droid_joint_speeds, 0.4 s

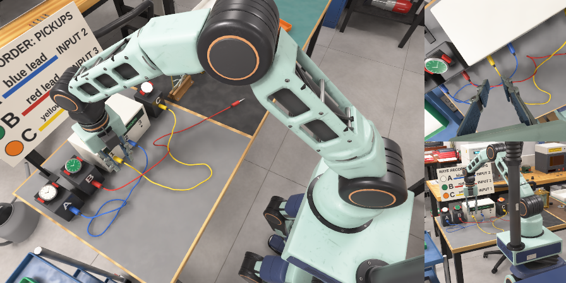R joints -14 41 1 81 -2 58 31, 590 145 106, 1 -1 -100, -27 -96 1, 34. Torso joints 372. Base. Camera 171 332 745, 29 -47 -83, -87 -48 -3

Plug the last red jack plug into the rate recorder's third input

[0.25, -0.33, -0.26, 0.60, 0.18, -0.26, 0.39, 0.65, 0.000, 0.000, 0.000, 0.000]
